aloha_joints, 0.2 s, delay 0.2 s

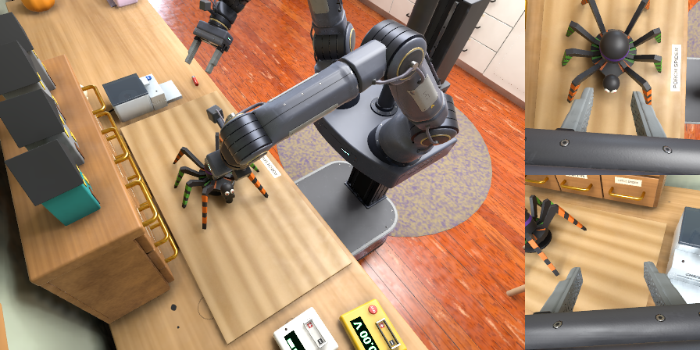R joints -35 29 -91 117 -93 -67 -125, 477 -343 182, 75 32 -57, 40 -92 0, 72. L joints -30 48 -38 60 -146 -81 -96, 594 66 201, -1 -45 -89, -100 3 0, 44. Torso joints 514. Base. Camera 769 497 821, -31 -49 -82, -85 53 0
[-0.522, 0.834, -0.661, 1.049, -2.548, -1.409, -1.668, 0.40, -0.612, 0.510, -1.580, 2.038, -1.622, -1.163, -2.187, 0.65, 0.514, 0.000, 0.000, 0.000]

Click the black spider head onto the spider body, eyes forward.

[-0.523, 0.833, -0.661, 1.050, -2.548, -1.408, -1.668, 0.40, -0.638, 0.609, -1.405, 2.041, -1.590, -1.200, -2.276, 0.27, 0.514, 0.000, 0.000, 0.000]
